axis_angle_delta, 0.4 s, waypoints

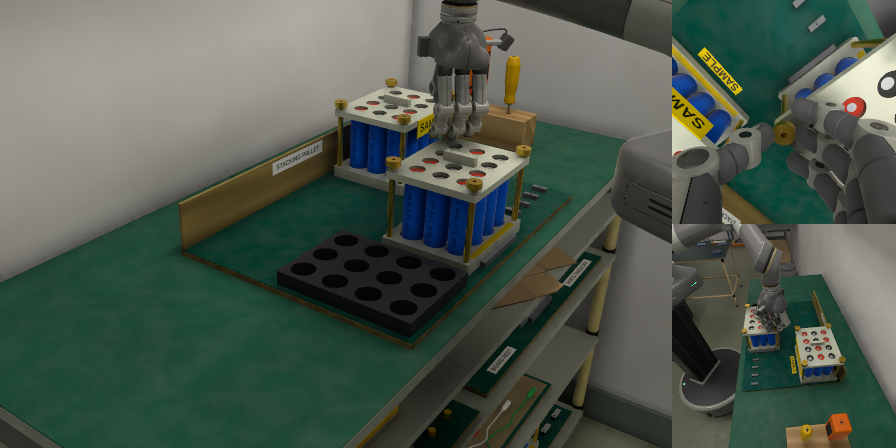R 607 41 175, 1 0 -100, -96 28 -1, 19, tips 0 -22 176, 30 15 176, 0 20 178, -30 15 176. Base. Camera -394 843 623, 77 -45 -45, -49 -87 2

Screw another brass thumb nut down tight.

position: -0.1 0.0 0.0; rotation: 0.00 0.05 -1.00 10.5; gripper: 2.8; thumb: 0.0 -0.6 0.0; index: 0.0 0.5 0.0; middle: 0.0 0.6 0.0; ring: 0.0 0.6 0.0
base: 0.0 0.0 0.0
